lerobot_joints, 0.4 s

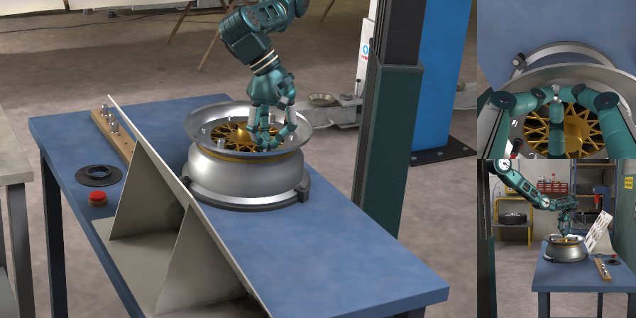R joints -68 47 49 41 -98 90, 215 519 136, -1 0 -100, 96 -28 -1, 8, tips 0 -12 151, 10 6 150, -12 7 151. Torso joints 824. Base. Camera 265 2001 813, 1 -90 -44, -100 -3 4
{"j1.pos": -67.7, "j2.pos": 47.2, "j3.pos": 49.1, "j4.pos": 40.6, "j5.pos": -98.5, "j6.pos": 89.6, "grip.pos": 6, "thumb_x.pos": 0.0, "thumb_y.pos": -12.1, "thumb_z.pos": 150.6, "index_x.pos": 10.2, "index_y.pos": 5.9, "index_z.pos": 150.4, "middle_x.pos": -11.7, "middle_y.pos": 6.7, "middle_z.pos": 151.2, "t1.pos": 824.4, "forward.pos": 0.0, "left.pos": 0.0, "turn_left.pos": 0.0}

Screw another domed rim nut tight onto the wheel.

{"j1.pos": -70.4, "j2.pos": 34.5, "j3.pos": 72.7, "j4.pos": 25.8, "j5.pos": -76.5, "j6.pos": 139.8, "grip.pos": 17, "thumb_x.pos": 0.0, "thumb_y.pos": 12.9, "thumb_z.pos": 133.6, "index_x.pos": -20.8, "index_y.pos": -12.1, "index_z.pos": 123.4, "middle_x.pos": 21.3, "middle_y.pos": -12.3, "middle_z.pos": 122.2, "t1.pos": 823.9, "forward.pos": 0.0, "left.pos": 0.0, "turn_left.pos": 0.0}
